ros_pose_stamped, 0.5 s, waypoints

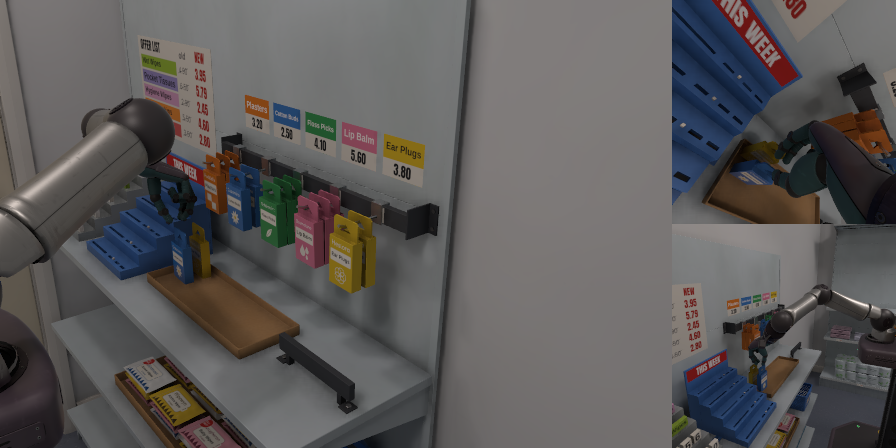R 541 424 149, 1 -26 -96, 100 -5 3, 14, tips 15 32 125, 24 61 125, 7 61 125, -10 40 66, -21 40 59. Base. Camera -1 -759 642, 60 71 -37, 77 -64 1
pose: {position: {x: 0.5415, y: 0.4235, z: 0.1486}, orientation: {x: 0.721, y: 0.680, z: -0.087, w: 0.101}}
gripper: {position: 0.0139}
thumb: {thumb_x: 0.0152, thumb_y: 0.0323, thumb_z: 0.1245}
index: {index_x: 0.0241, index_y: 0.0609, index_z: 0.1251}
middle: {middle_x: 0.0066, middle_y: 0.0614, middle_z: 0.1252}
ring: {ring_x: -0.0100, ring_y: 0.0405, ring_z: 0.0657}
little: {little_x: -0.0212, little_y: 0.0395, little_z: 0.0590}
base: {forward: 0.0000, left: 0.0000, turn_left: 0.000}

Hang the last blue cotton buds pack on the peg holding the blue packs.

pose: {position: {x: 0.5419, y: 0.4244, z: 0.1203}, orientation: {x: 0.719, y: 0.683, z: -0.080, w: 0.102}}
gripper: {position: 0.0135}
thumb: {thumb_x: 0.0145, thumb_y: 0.0328, thumb_z: 0.1245}
index: {index_x: 0.0240, index_y: 0.0609, index_z: 0.1251}
middle: {middle_x: 0.0066, middle_y: 0.0615, middle_z: 0.1252}
ring: {ring_x: -0.0101, ring_y: 0.0403, ring_z: 0.0654}
little: {little_x: -0.0213, little_y: 0.0395, little_z: 0.0587}
